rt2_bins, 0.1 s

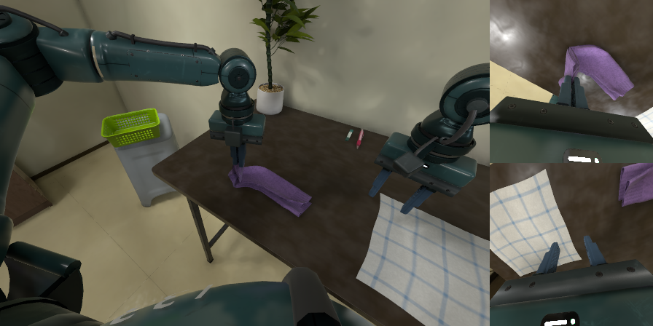R 407 -195 847, 0 0 -100, 48 87 0, 47. L 447 126 836, -1 -1 -100, 5 -100 0, 4. Base. Camera 110 21 1157, 71 19 -68, 26 -97 0

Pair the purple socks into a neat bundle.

0 128 128 128 128 128 128 145 131 117 121 128 128 119 255 128 128 128
